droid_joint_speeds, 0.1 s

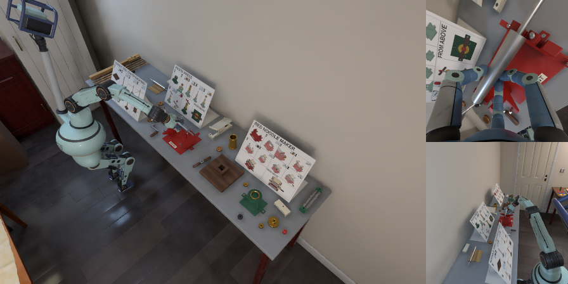R joints 71 50 50 45 70 97, 346 -626 135, 57 -1 -82, -82 2 -57, 16, tips 0 -26 147, 7 8 142, -7 8 142. Torso joints 196. Base. Camera -334 -1669 1396, 44 48 -76, 72 -70 -2

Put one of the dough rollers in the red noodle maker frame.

[-0.01, 0.01, 0.09, 0.03, -0.07, -0.07, 1.00, 0.000, 0.000, 0.000, 0.000, 0.000, 0.000, 0.000, 0.000, 0.000, 0.000, 0.000, 0.000, 0.00]
